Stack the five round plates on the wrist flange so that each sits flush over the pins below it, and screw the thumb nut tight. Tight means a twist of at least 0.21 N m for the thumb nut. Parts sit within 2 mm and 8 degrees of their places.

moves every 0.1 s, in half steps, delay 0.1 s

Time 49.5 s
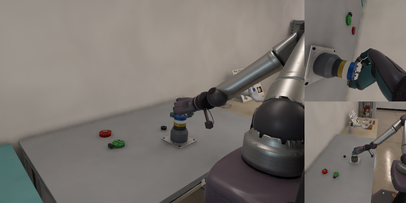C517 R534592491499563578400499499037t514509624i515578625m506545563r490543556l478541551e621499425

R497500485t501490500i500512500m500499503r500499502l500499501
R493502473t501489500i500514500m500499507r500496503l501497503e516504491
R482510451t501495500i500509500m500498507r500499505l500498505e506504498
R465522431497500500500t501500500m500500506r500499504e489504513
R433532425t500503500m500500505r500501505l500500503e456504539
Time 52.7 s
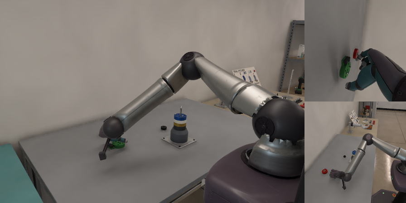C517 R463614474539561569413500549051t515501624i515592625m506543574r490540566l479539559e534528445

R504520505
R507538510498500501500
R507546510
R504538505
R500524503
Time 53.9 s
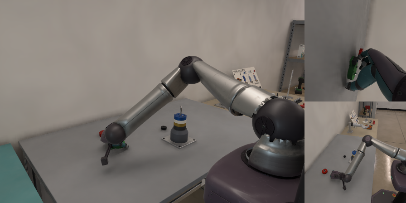C517 R464620476538562569413500549051t515501624i515592625m506543574r490540566l479539559e534531446

hold
Rt500504500i500495500
Rt500504500
Rt500504500i500495500
Rt500504500i500495500
Rt500504500i500495500
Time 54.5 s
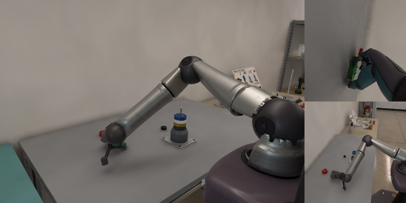C517 R464620476538562569413500549039t515509624i515584625m506543574r490540566l479539559e534531446

Rt500504500i500495500
Rt501502500i501497500
Rt501509499i501491499m500500498r500500498l500500499
Rt501515498i502485498m500500497r500500497l501500497
R501496502t501517498i502483497m500500497
R505484504498500501500t501519498i502481497m500500497r500500497l501501497
R518464512497492502500m500500497r500500497l501501497e553462516
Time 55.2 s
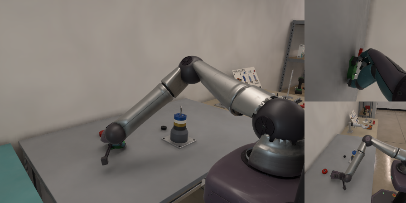C517 R464620476538562569413500549034t515512624i515579625m506543571r490540563l479539557e534531446

R534440520492480503500m500500497e592436522
R554422527489464505500m500500497r500500497l500500498
R573408533486450505500
R588404533486440505500m500500497r500501497l500500498e697382493
R597402531487436502500e705384470
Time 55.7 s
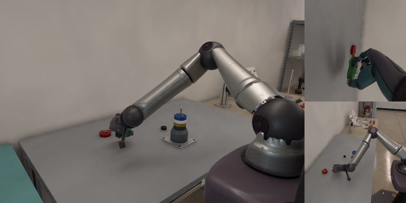C517 R472607481523567571405500531034t515512624i515579625m506543567r491540559l479540554e551519449

R604404528488434501500m500500497l500501498e700392449
R610404526493434500500m500501498r499501499
R615408526494434499500
R618412523497436500500
R622420523499434498500m500501499r500501499l500501499
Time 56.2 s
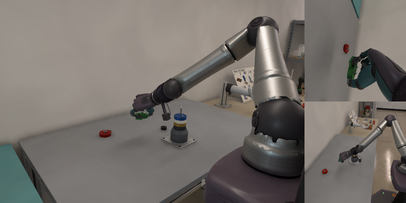C517 R492588488491571570401500487035t515512624i515579625m506544564r490542557l479541551e587498440

R624426521500434500500e625480427
R628436521503430500500e616502441
R626444518505428504500e604524460
R624458514509426506500e594544479
R617476512509424509500e578560498
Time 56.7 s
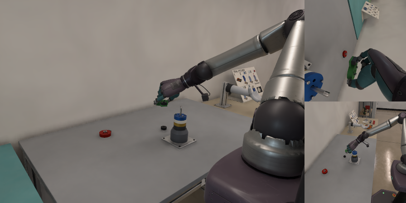C517 R515574491460570559417500444035t515512624i515579625m506545563r490542556l478542551e611493426

R605492508510430510500e567576514
R590508504508438511500e559588524
R570518501507454510500e552586524
R552524500505470506500e543574518
R530522498e530554511
